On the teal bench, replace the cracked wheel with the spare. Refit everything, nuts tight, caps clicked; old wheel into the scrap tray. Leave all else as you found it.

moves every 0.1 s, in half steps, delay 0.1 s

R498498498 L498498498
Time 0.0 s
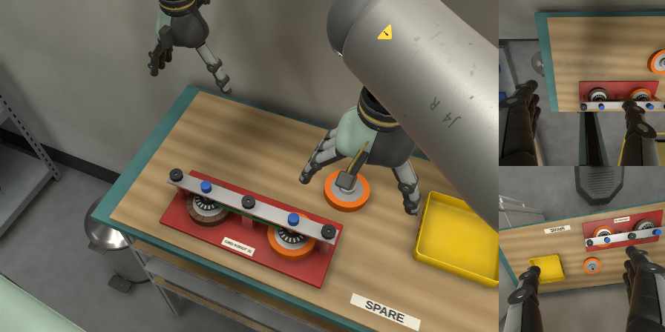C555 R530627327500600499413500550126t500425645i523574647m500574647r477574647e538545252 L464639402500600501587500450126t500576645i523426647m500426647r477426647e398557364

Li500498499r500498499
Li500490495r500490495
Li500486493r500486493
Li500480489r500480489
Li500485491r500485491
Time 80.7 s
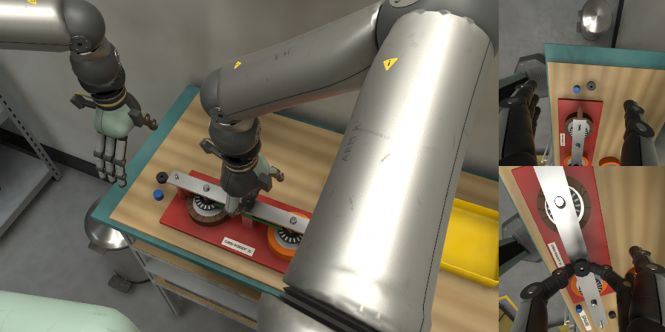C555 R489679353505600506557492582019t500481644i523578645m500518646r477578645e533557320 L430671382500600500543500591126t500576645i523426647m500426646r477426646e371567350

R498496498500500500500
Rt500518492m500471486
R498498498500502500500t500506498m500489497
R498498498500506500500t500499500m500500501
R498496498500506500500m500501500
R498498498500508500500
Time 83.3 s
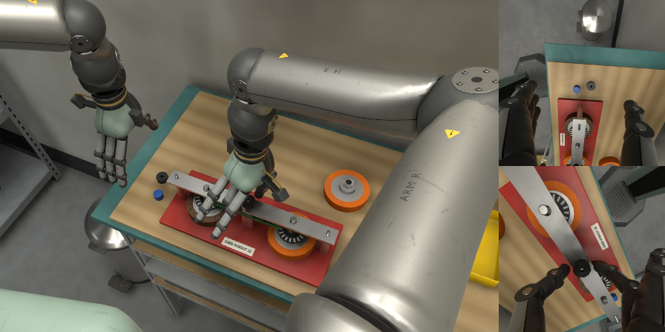C555 R489679353493600495418492443036t500473645i523601631m500526646r477602629e548580314 L430671382500600500543500591126t500576645i523426647m500426646r477426646e371566350

R499498496500616502500e513520490
R498498498500614502500
R498498498500616502500
R499500496500616500500
R499498496500616500500e496516501
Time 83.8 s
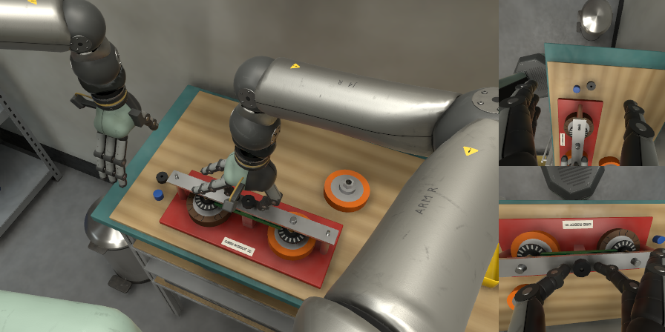C555 R489679353493600504411492545036t500473645i523601631m500526646r477602629e552584311 L430671382500600500543500591126t500576645i523426647m500426646r477426646e371567350

R499498496500614500500e491504507
R498498498500614500500e484492514
R496498498500606500500
R496498498500568500500e489504509
R498500498500526502500
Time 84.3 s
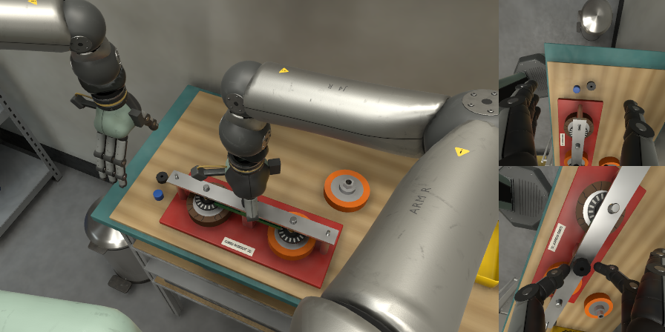C555 R489679353500600508496492600036t500473645i523601631m500526646r477602629e549586313 L430671382500600500543500591126t500576645i523426647m500426646r477426646e371567350

hold
R501498496500500500500
hold
Rt500501500i500502498m500499500
Rt500505500m500496500
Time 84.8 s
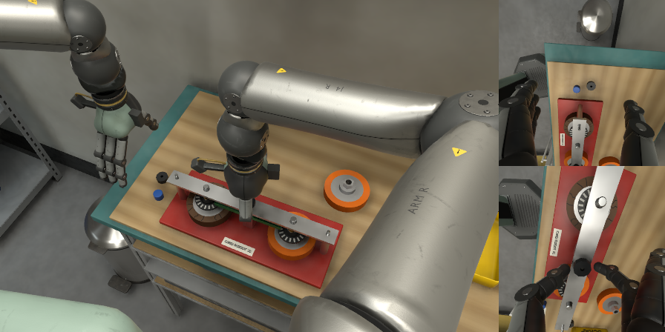C555 R489679353500600508508492599036t500473645i523601631m500526646r477602629e549586313 L430671382500600500543500591126t500576645i523426647m500426646r477426646e371567350

Rt500508500m500492500
Rt500505500m500491500
Rt500505500m500496500
Rt500501500m500499500
Rt500504499i500501499m500494498r500498501
Rt500507497i500498501m500489496r500494505
R500500498500496500500t500509497i500495504m500486495r500494505e498490504
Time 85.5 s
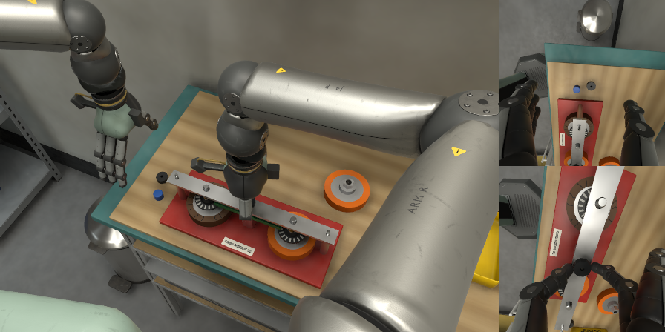C555 R489679353500600508508492599025t500479645i523599632m500521647r477601630e549586313 L430671382500600500543500591126t500576645i523426647m500426646r477426646e371567350

R500498498500456500500i500494505r500494505e498472504
R500496498500410500500i500495503r500494505e504468499
R500498498502388500500i500497502r500493505
R500498498502384500500i500498502r500493504e504480499
R500498498500386498500i500495503r500493504
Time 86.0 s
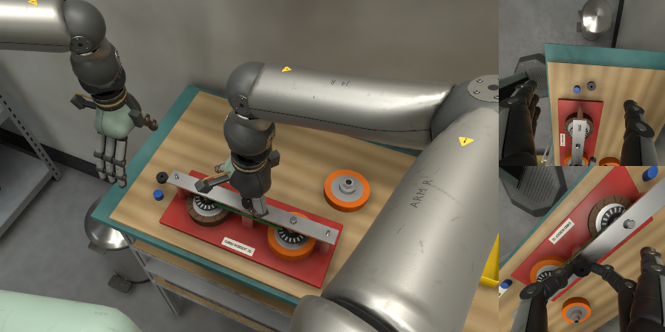C555 R489679353495600507445492583022t500480645i523590639m500519646r477591638e550581312 L430671382500600500543500591126t500576645i523426647m500426646r477426646e371567350

R500498498500390498500i500497502r500493504
R498498498500386500500i500499500r500493504
R498498498500384500500r500493504
R498498498500384500500r500494503
R498498498502384500500
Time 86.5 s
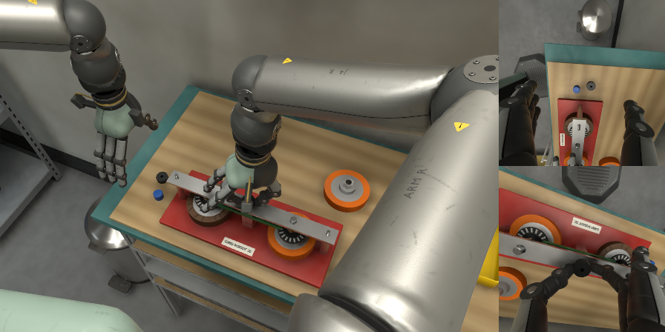C555 R489679353492600499401492492022t500480645i523584643m500519646r477581644e549576313 L430671382500600500543500591126t500576645i523426647m500426646r477426646e371567350

R498498498502384500500
R498498498500382498500e463472523
R498498498500382498500
R498498498500384500500
R498498498502384500500e462468517
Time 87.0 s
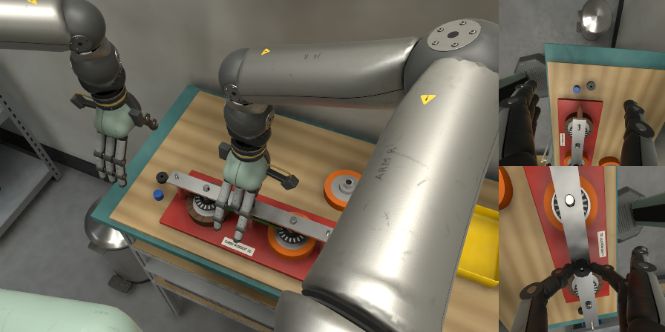C555 R489679353497600492462492408022t500479645i523584643m500519646r477579645e542569318 L430671382500600500543500591126t500576645i523426647m500426646r477426646e371567350

R498498498502384500500
R499496496502382498500
R499498496500384498500e474486511
R499498496500384500500e487500506
R499498496500386500500e496504503
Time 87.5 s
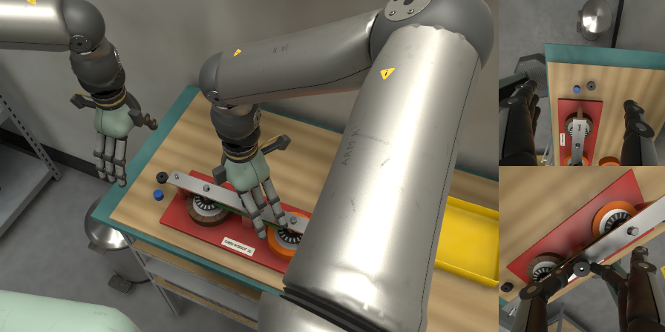C555 R489679353505600494565492424022t500479645i523584643m500519646r477579645e533562321 L430671382500600500543500591126t500576645i523426647m500426646r477426646e371567350

R501498496502384500500e498504502
R501498496502384498500e500500500
R501498496500386498500e504502499
R500498498500384500500
R500498498500384500500
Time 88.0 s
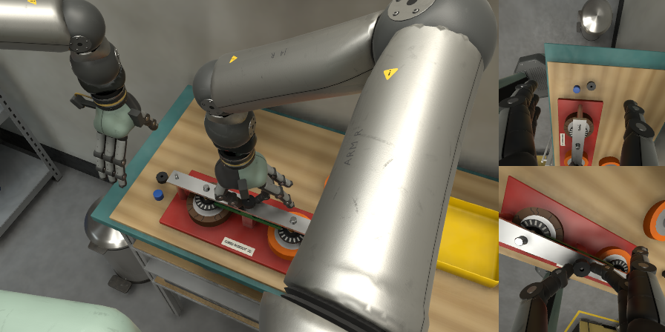C555 R489679353508600502597492522022t500479645i523584643m500519646r477578645e533561321 L430671382500600500543500591126t500576645i523426647m500426646r477426646e371567350

R500498498502386500500
R500498498502422500500
R500498498500470500500
hold
R498498498500500500500
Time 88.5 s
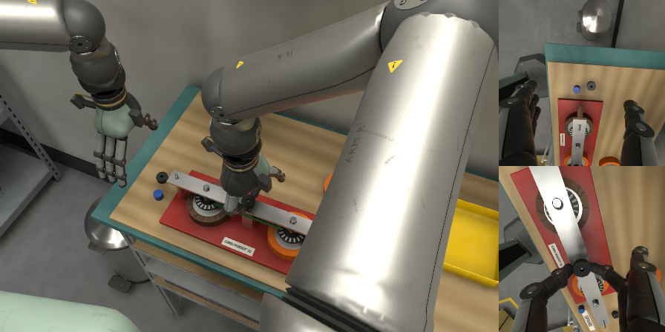C555 R489679353505600506562492578022t500479645i523584643m500519646r477578645e534557320 L430671382500600500543500591126t500576645i523426647m500426646r477426646e371567350

Rt500507498i500505497m500490497
R500498498500502500500t500503499i500502499m500496499
R500498498500506500500t500499500i500499500m500501500
R498498498500508500500i500498501
R498498498500514500500t500499500
R498498498500546500500t500499500i500501500m500501500
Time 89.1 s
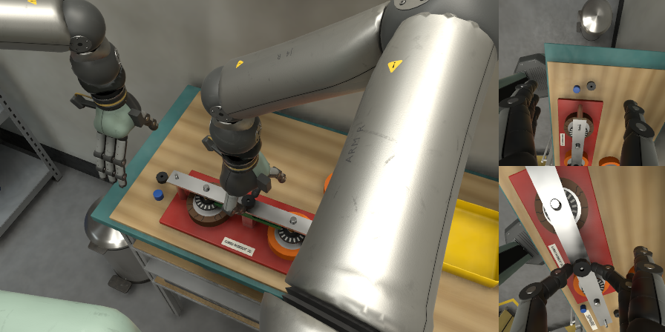C555 R489679353505600506564492576025t500478645i523583643m500521646r477578645e534557320 L430671382500600500543500591126t500576645i523426647m500426646r477426646e371567350

R500498498500586500500t500497500i500504498m500502500r500504498
R500500498500610500500t500495500m500504500
R500500498500614500500t500496500i500504497r500506497e495526507
R500498500500616500500i500510493r500512493
R498498500500614500500i500509494r500515490
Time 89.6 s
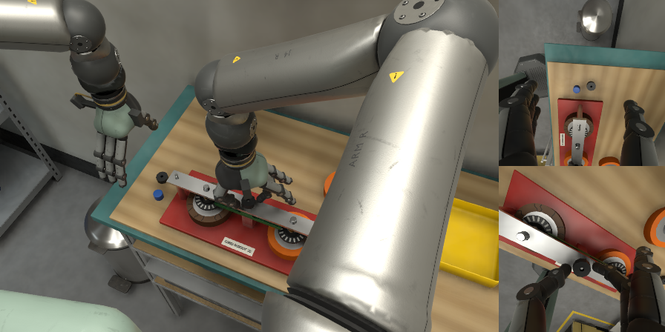C555 R489679353508600501599492509033t500474645i523587642m500524647r477582643e534563321 L430671382500600500543500591126t500576645i523426647m500426646r477426646e371567350

R500500498500614500500i500513490r500515490
R500500498500614500500
R500498498500614500500i500506495r500506495
R500498498500616502500i500504496e517528492
R500498498500614502500r500502498
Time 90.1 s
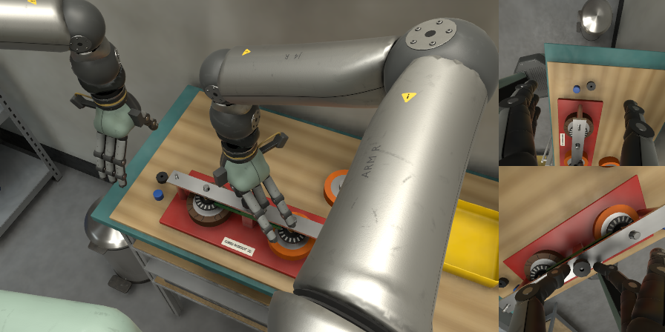C555 R489679353505600493554492416035t500473645i523600632m500525647r477601631e538571320 L430671382500600500543500591126t500576645i523426647m500426646r477426646e371567350

R500498498500614500500i500502498r500504496
R502500496500614500500r500504496
R500500498500616500500e522524487 Le506500501
R501498496498614500500r500504496
R501498496500614502500r500504496
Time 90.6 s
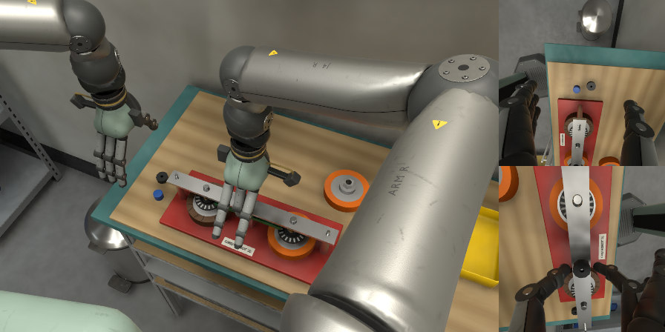C555 R489679353496600493452492413035t500473645i523602629m500525647r477599632e545578316 L430671382500600500542500591126t500576645i523426647m500426646r477426646e371567350

R501498496500614502500e520504484
R501498496500616500500
R498498498500616500500r500504496e509512493
R499502496500614500500
R498498498500616500500
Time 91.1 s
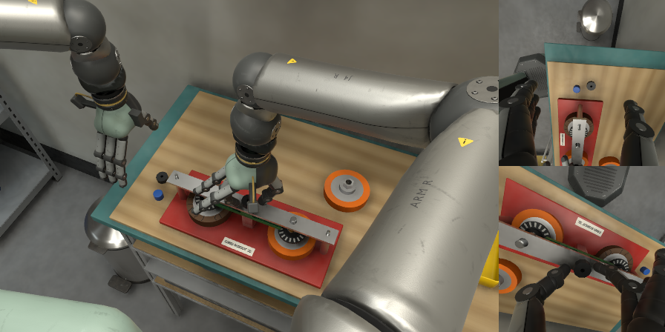C555 R489679353492600500400492502035t500473645i523603629m500525647r477599633e550582312 L430671382500600500543500591126t500576645i523426647m500426646r477426646e371566350

R499498496500616502500r500504496e502520496
R499498496500614502500
R498498498500612500500e491506507
R496498498500612500500r500504496e484490514
R496498498500610500500
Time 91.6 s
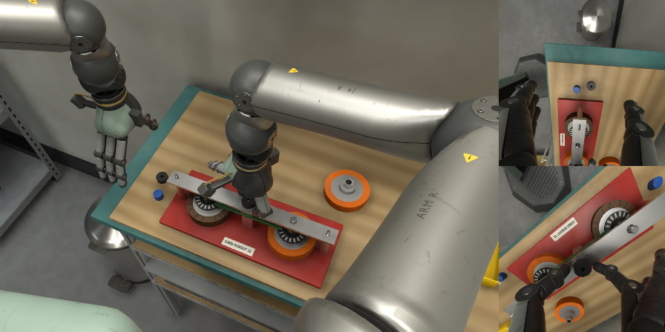C555 R489679353496600507454492589035t500473645i523603629m500525647r477598633e551586311 L430671382500600500543500591126t500576645i523426647m500426646r477426646e371566350

R498498498500576500500
R500498498500532500500
R500498498500508500500r500504496
hold
Rt500501500m500499500
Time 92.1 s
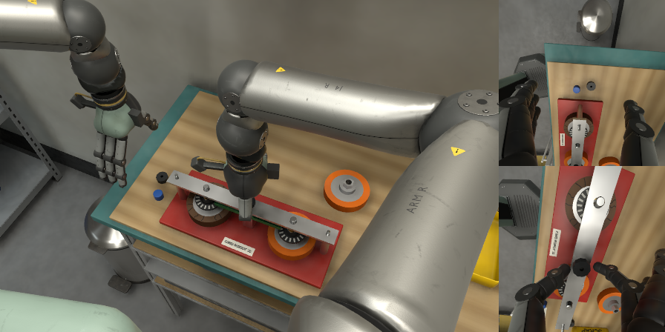C555 R489679353501600508509492599035t500473645i523603629m500525647r477598633e549586313 L430671382500600500543500591126t500576645i523426647m500426646r477426646e371566350

Rt500504500m500496500r500505496
Rt500505500m500495500
Rt500505500m500495500
Rt500505500m500495500
Rt500505500m500498500
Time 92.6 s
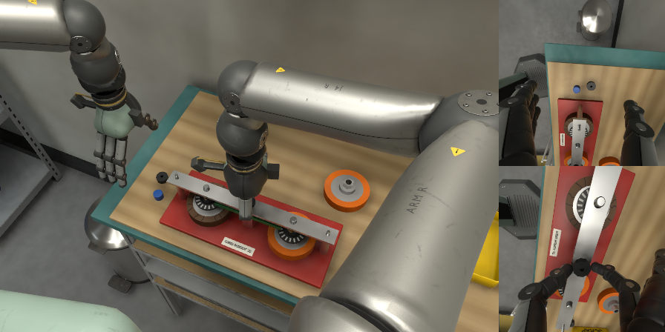C555 R489679353501600508509492599026t500477645i523603629m500521647r477601630e549586313 L430671382500600500543500591126t500576645i523426647m500426646r477426646e371566350

Rt500503499i500499501m500496499r500501499
Rt500505498i500496504m500490497r500498501
R498498498500498500500t500508497i500494505m500486495r500495505
R498498498500466500500i500494505r500493506e499468504
R500498498500418500500t500509497i500494505m500486495r500493505
R500496498500390500500i500494505r500494504e504472497
R500498498500384500500i500493505r500495504
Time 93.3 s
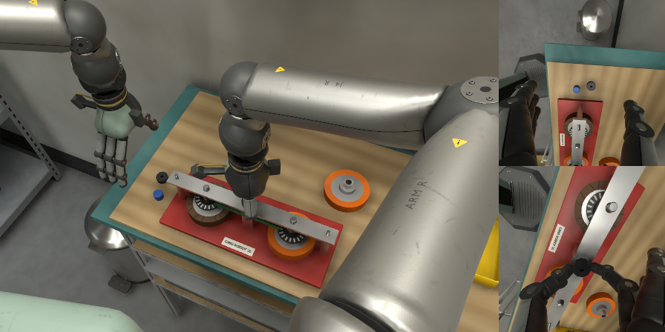C555 R489679353499600508480492598023t500479645i523596635m500520646r477594636e549582313 L430671382500600500543500591126t500576645i523426647m500426646r477426646e371567350

R498498498502384500500r500494504
R498498498502386500500
R500498498500388500500i500496502r500497502
R498498498500386498500i500495503
R498498498500382498500
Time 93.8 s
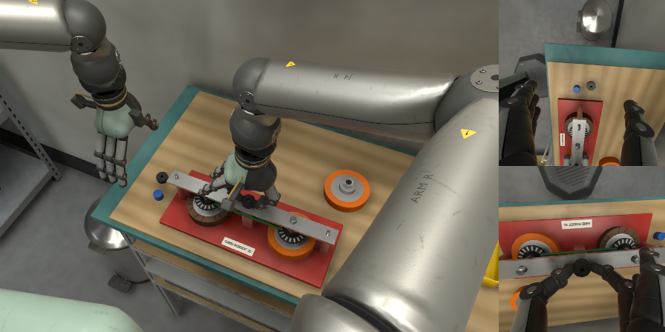C555 R489679353492600502405492529023t500479645i523588640m500520646r477586642e550577312 L430671382500600500543500591126t500576645i523426647m500426646r477426646e371566350

R498498498500382500500i500495502e476478517
R498498498500384500500
R498496498502382500500e467470520
R498498498502384500500i500496502
R498498498502384498500
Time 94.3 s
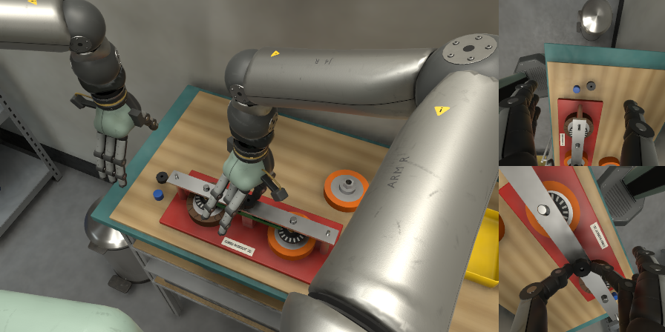C555 R489679353494600494431492428023t500479645i523581643m500519646r477586642e544571317 L430671382500600500542500591126t500576645i523426647m500426646r477426646e371566350

R499496496500382498500
R500498498500384498500e460468517
R500498498500384500500
R501496496502384500500e470480510
R501498496502384500500e487500506
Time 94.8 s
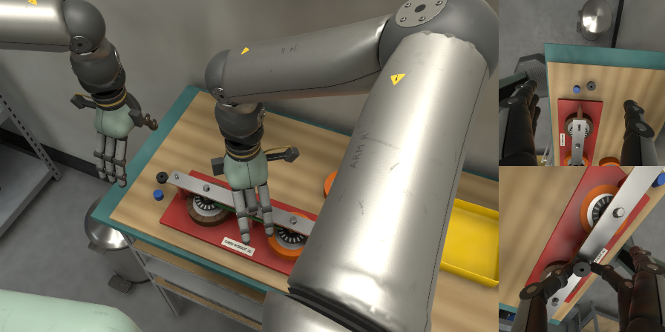C555 R489679353503600492532492406023t500479645i523578645m500519646r477586642e534562321 L430671382500600500543500591126t500576645i523426647m500426646r477426646e371566350

R500498498500382500500e491502505
R500498498500384498500e494500503
R500498498502384498500e496500501
R501498496502384500500e506502497
R501498496500384500500e515504494
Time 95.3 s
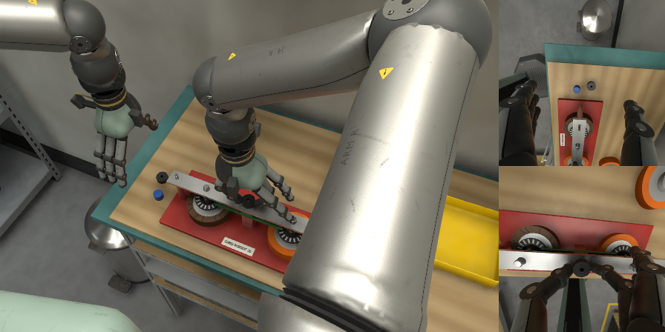C555 R489679353508600499599492486023t500479645i523578645m500519646r477586642e533561321 L430671382500600500543500591126t500576645i523426647m500426646r477426646e371566350

R500498498500384500500e515506494
R500498498500384500500
R498498498502412500500
R498498498502460500500
hold
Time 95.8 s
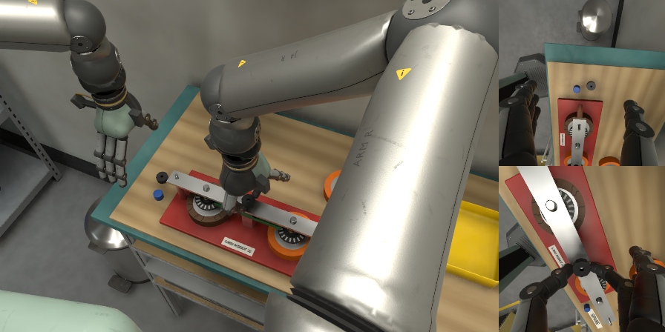C555 R489679353505600506564492576023t500479645i523578645m500519646r477586642e536560320 L430671382500600500543500591126t500576645i523426647m500426646r477426646e371566350

hold
R498498498500504500500t500507498m500491497
R498498498500506500500t500502499m500497499
R498498498500508500500t500499500m500501500
R498498498500518500500
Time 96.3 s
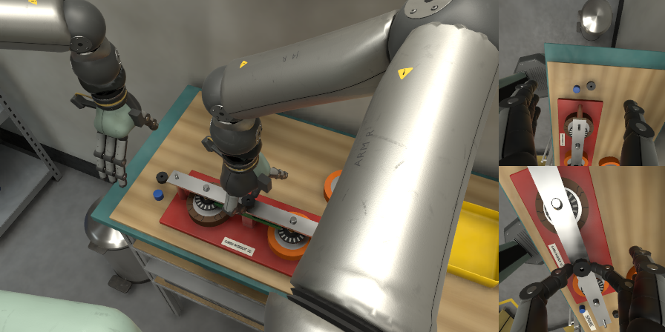C555 R489679353505600506563492577024t500479645i523578645m500520647r477586642e536560319 L430671382500600500543500591126t500576645i523426647m500426646r477426646e371566350

R498498500500556500500t500499500
R498498500498594500500t500499500m500501500
R500498498498610500500t500496500m500503500
R500500498500614500500t500496500i500509495m500504500r500506496
R500500498500616500500i500514492r500508494
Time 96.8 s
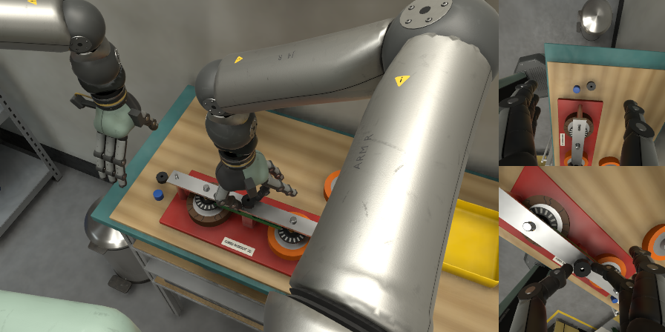C555 R489679353508600502596492526028t500476645i523578645m500522647r477586642e536564320 L430671382500600500543500591126t500576645i523426647m500426646r477426646e371566350

R500498498500616500500i500516491m500502500r500508494e502524502
R500498498500614500500i500515490r500508494
R500498500500616500500i500511492r500509493
R500500498500616500500r500507494
R500500498500614500500
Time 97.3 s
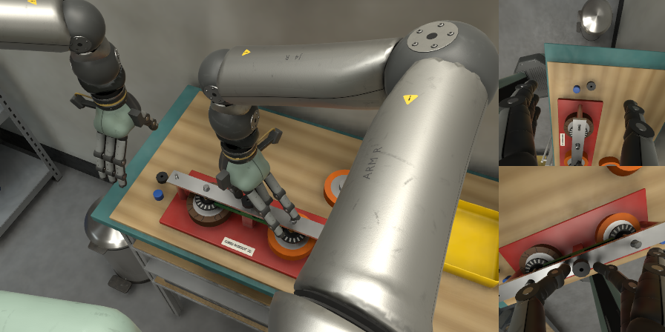C555 R489679353505600494567492427034t500473645i523598633m500525647r477598633e538572320 L430671382500600500543500591126t500576645i523426647m500426646r477426646e371566350

R500498498500614500500i500503497r500502498e513508494
R502498498500616500500e515502492
R500498498500616500500r500501499
R501498496500614502500i500503497e522524485
R502498496500616502500 Le506504501
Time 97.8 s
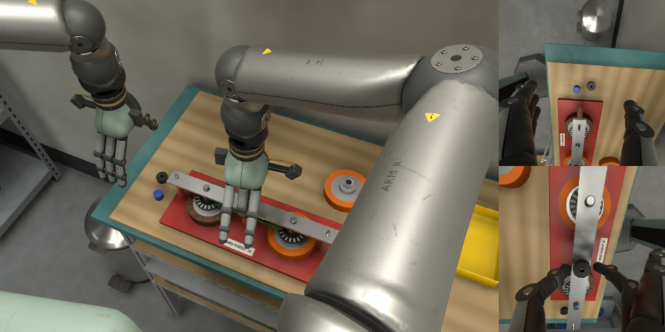C555 R489679353498600493467492406034t500473645i523600632m500525647r477602630e544576317 L430671382500600500542500591126t500576645i523426647m500426646r477426646e371567350

R501500496500616500500e520522484
R501502494498616500500
R498494500500614500500
R499500496500616502500
R498498498500616502500e511520489
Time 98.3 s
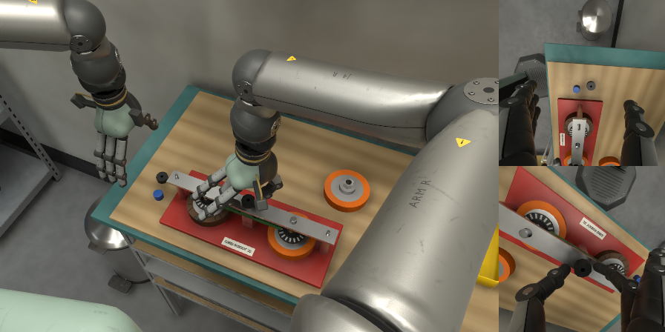C555 R489679353492600498401492485034t500473645i523600632m500525647r477602629e550583312 L430671382500600500543500591126t500576645i523426647m500426646r477426646e371566350

R499498496500614500500
R499498496500616500500
R499498496500614500500e495494505
R498498498500610500500
R496498499500610500500e484490514
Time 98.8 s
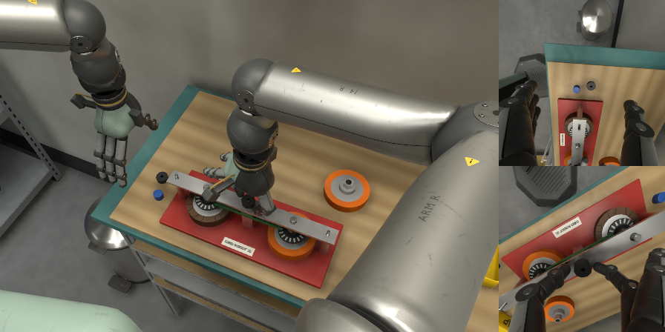C555 R489679353495600506441492581034t500473645i523600632m500525647r477602629e552586311 L430671382500600500543500591126t500576645i523426647m500426646r477426646e371567350

R496500498500606502500e482484516
R498498498500572500500
R499498496500528500500
R498498498500506500500
R501498496
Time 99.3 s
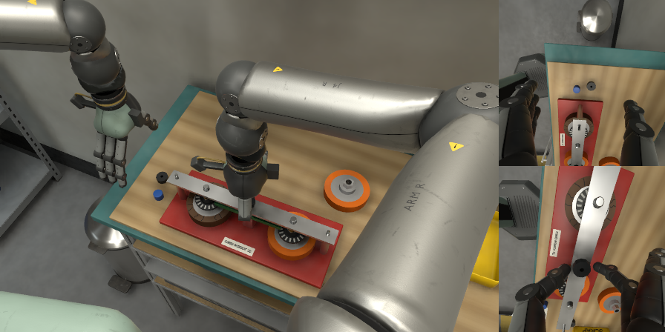C555 R489679353501600508511492599034t500473645i523600632m500525647r477602629e549584313 L430671382500600500543500591126t500576645i523426647m500426646r477426646e371567350

Rt500501500i500503497m500499500
Rt500505500m500495500
hold
Rt500505500i500503497m500495500
Rt500505500m500495500
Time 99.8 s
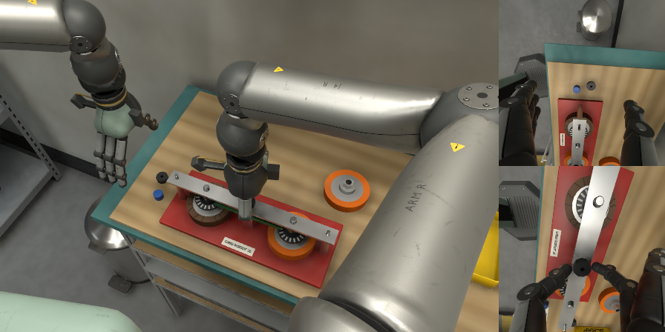C555 R489679353501600508511492599028t500476645i523599632m500522647r477602629e549584313 L430671382500600500543500591126t500576645i523426647m500426646r477426646e371567350

Rt500505500m500498500
Rt500503499i500503497m500495498r500499501
Rt500505498i500501499m500490497r500496504
R498500500500496500500t500508497i500497502m500486495r500494505
R498498498500460500500i500495504r500494505e498474504
R500498498500414500500t500509497i500495504m500486495r500494505
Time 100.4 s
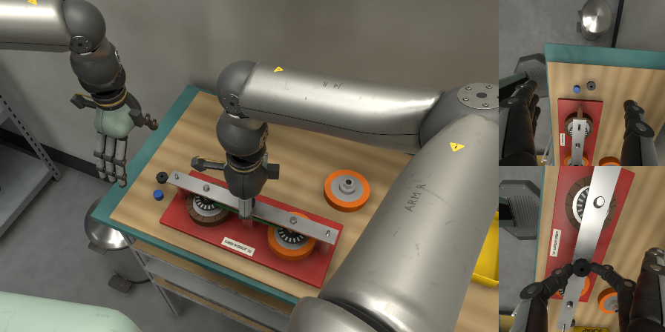C555 R489679353500600508506492600022t500479645i523595636m500519646r477598633e549584313 L430671382500600500543500591126t500576645i523426647m500426646r477426646e371567350

R500498498502388500500i500497502r500494505e506474497
R500498498502384500500i500498502r500493505
R500498498500386500500
R498498498500388498500
R498498498500386498500i500499501r500496502
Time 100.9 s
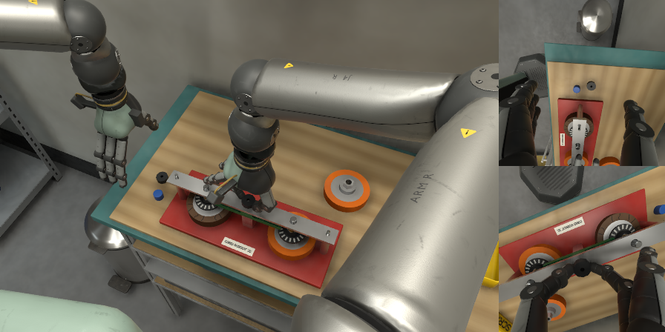C555 R489679353493600504418492557022t500480645i523590640m500519647r477589640e550577312 L430671382500600500543500590126t500576645i523426647m500426646r477426646e371566350

R498498498500384500500r500496503
R498498498500382500500r500495503
R498498498502382500500
R498498498502382500500r500500499e469472518
R498498498500382498500r500500499
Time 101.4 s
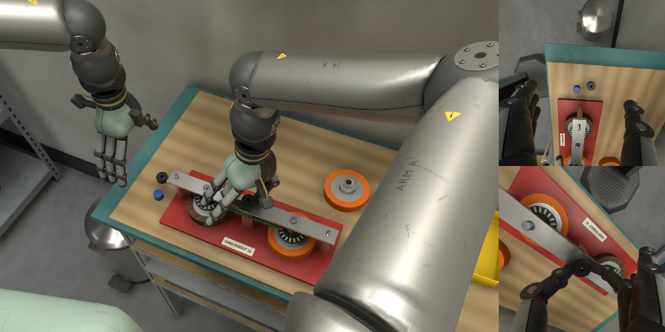C555 R489679353493600496412492453022t500479645i523589640m500519646r477583643e547573315 L430671382500600500543500591126t500576645i523426647m500426646r477426646e371566350

R498498498500382498500r500498501
R498498498500382500500r500495502
R499498496500384500500e459468519
R499498496502384500500
R499498496502382498500r500498501e470482512
